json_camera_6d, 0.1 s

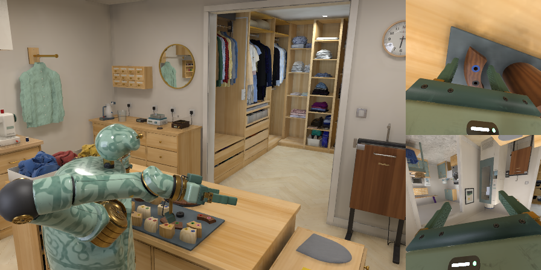R 56 173 888, 91 22 34, -35 -1 94, 110. L -466 341 1901, 0 97 23, 89 10 -44, 66. Base. Camera 1671, 1 -97 -23
{"right": {"position": [0.056, 0.173, 0.888], "rotation": [-0.213, 0.975, -0.068, -0.346, -0.010, 0.938], "gripper": 0.110}, "left": {"position": [-0.466, 0.341, 1.901], "rotation": [0.451, -0.206, 0.869, 0.893, 0.103, -0.439], "gripper": 0.066}, "base": [0.000, 0.000, 0.000]}

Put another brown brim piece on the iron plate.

{"right": {"position": [0.057, 0.173, 0.889], "rotation": [-0.213, 0.975, -0.068, -0.346, -0.010, 0.938], "gripper": 0.110}, "left": {"position": [-0.466, 0.343, 1.902], "rotation": [0.450, -0.208, 0.869, 0.893, 0.103, -0.438], "gripper": 0.066}, "base": [0.000, 0.000, 0.000]}
